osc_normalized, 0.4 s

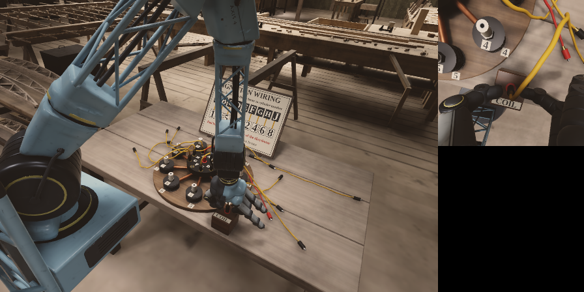R 459 -231 931, 20 3 -98, 16 -99 0, 29, tips 0 -27 158, 30 121 160, 0 25 160, -30 125 157. Base. Camera -123 -454 1621, 75 35 -56, 46 -88 6

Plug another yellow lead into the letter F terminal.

[-0.008, -0.006, -0.004, -0.040, 0.245, 0.000, 0.63, 0.000, 0.000, 0.000, 0.000, 0.000, 0.000, 0.000, 0.000, 0.000, 0.000, 0.000, 0.000, 0.000, 0.000, 0.000]
